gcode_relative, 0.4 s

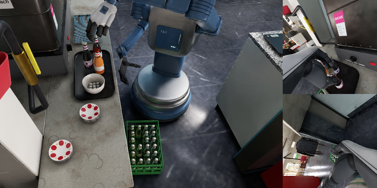R 260 -224 540, 38 92 7, 86 -32 -41, 136, tips 21 -16 175, 30 148 177, 6 149 178, -18 150 173, -40 147 146. L 510 -374 1029, 7 -25 -97, -99 10 -9, 40, tips 21 -36 177, 33 -97 178, 9 -97 178, -14 -57 92, -31 -57 81. Camera 1381 156 1726, -61 -16 -77, -32 95 5

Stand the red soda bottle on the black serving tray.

T1 G91 G1 X-0.4 Y-0.3 Z0.0
T2 G91 G1 X1.6 Y46.6 Z47.6 A-1.8 B-0.5 C0.0 S45.0
T2 M100 (thumb) -0.1 2.7 0.0
T2 M100 (index) 0.0 -2.8 0.0
T2 M100 (middle) 0.0 -2.9 -0.4
T2 M100 (ring) 0.1 -0.2 1.2
T2 M100 (little) 0.7 0.0 1.7
